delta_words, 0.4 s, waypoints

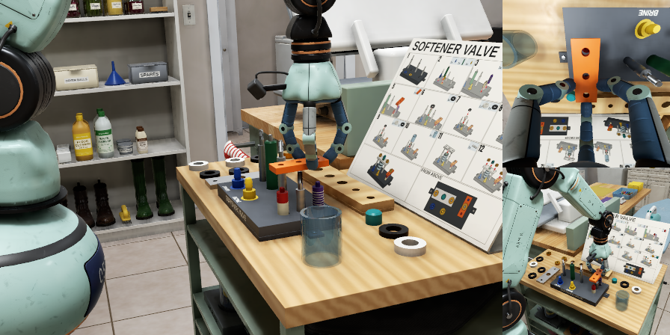R 86 230 883, 0 100 0, 21 0 98, 32, tips 0 -25 146, 21 12 146, -20 12 145. Base. Camera 340, -1 26 96, 100 5 0

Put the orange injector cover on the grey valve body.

R right 1 down 7 away 1 tipnear 1 cw 1 tipleft 1 close 14t500512495i486491493m512492495 B500500500
